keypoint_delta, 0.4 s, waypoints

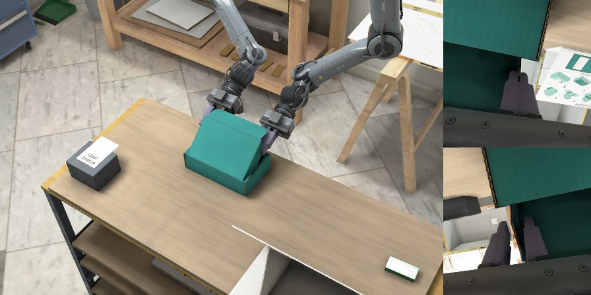R -118 1260 1314, -55 29 -78, 81 -3 -58, 24. L 48 1261 1200, -53 29 -79, 84 3 -55, 2. Base. Camera 1380, -4 72 69, 100 6 0

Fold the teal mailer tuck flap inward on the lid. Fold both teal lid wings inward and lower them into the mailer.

R510500515500500500500500500 L499500500497500501504500496 B500500500
